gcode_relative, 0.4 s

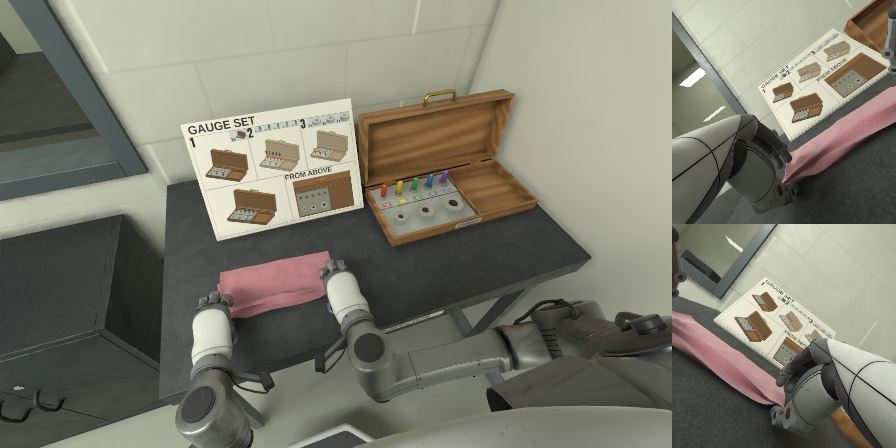R 462 -116 27, 58 0 -82, 82 -1 58, 28, tips 15 30 134, 25 74 136, 6 74 135, -11 74 131. L 462 114 26, 57 -1 -82, -82 0 -57, 28, tips 15 -30 133, 25 -74 135, 6 -74 135, -11 -74 131. Base. Head -18 50. Camera 126 -24 671, 61 -20 -77, -31 -95 0

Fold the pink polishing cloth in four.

T1 G91 G1 X-13.3 Y-7.2 Z6.5 A0.0 B0.0 C0.0 S41.3
T1 M100 (thumb) -0.7 -2.9 -0.1
T1 M100 (index) 0.0 1.5 0.0
T1 M100 (ring) 0.0 1.6 0.2
T2 G91 G1 X-12.6 Y5.7 Z5.1 A0.2 B-0.2 C-0.3 S41.3
T2 M100 (thumb) -0.7 2.9 0.4
T2 M100 (index) 0.0 -1.5 0.5
T2 M100 (middle) 0.1 -2.4 0.2
T2 M100 (ring) 0.0 -1.7 0.3
